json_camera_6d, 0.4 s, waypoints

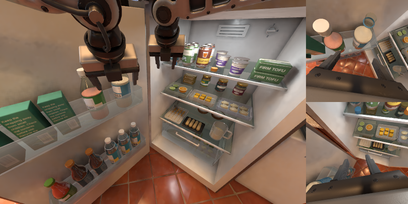R 53 -152 429, 10 31 95, 99 9 -13, 50. L -111 -59 323, -17 37 91, 95 -19 26, 96. Camera 202, 0 -81 -59
{"right": {"position": [0.053, -0.152, 0.429], "rotation": [0.125, -0.946, 0.299, 0.988, 0.089, -0.129], "gripper": 0.050}, "left": {"position": [-0.111, -0.059, 0.323], "rotation": [-0.270, -0.909, 0.318, 0.947, -0.191, 0.257], "gripper": 0.096}}

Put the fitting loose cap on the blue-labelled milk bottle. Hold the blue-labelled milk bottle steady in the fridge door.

{"right": {"position": [0.103, -0.224, 0.558], "rotation": [0.127, -0.991, -0.044, 0.975, 0.132, -0.179], "gripper": 0.050}, "left": {"position": [-0.108, -0.066, 0.361], "rotation": [-0.258, -0.966, 0.008, 0.911, -0.240, 0.334], "gripper": 0.096}}
